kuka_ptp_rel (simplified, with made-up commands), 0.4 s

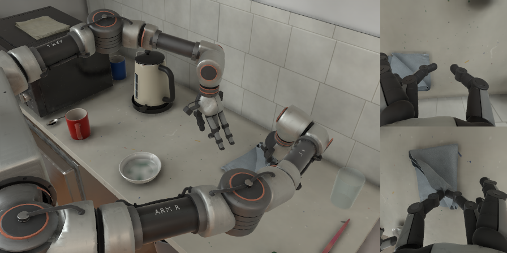R joints 79 15 -82 35 -84 69 -80, 769 -106 90, 16 33 -93, 14 -94 -31, 0, tips 0 -7 145, 23 78 145, 0 10 147, -23 78 145. L joints 99 15 -111 62 -73 78 138, 643 77 143, -1 0 -100, -6 100 0, 26, tips 0 23 145, 23 -103 129, 0 -21 147, -23 -98 133. Torso joints 753. Base. Camera 108 -647 857, 43 66 -61, 84 -54 1

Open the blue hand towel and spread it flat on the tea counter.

R: PTP_REL {A1 -0.89, A2 0.70, A3 1.18, A4 -0.91, A5 1.22, A6 -0.80, A7 -2.45}
L: PTP_REL {A1 -6.25, A2 -10.51, A3 -0.46, A4 -15.52, A5 0.34, A6 -1.42, A7 -1.35}
L: GRIP(26.2)
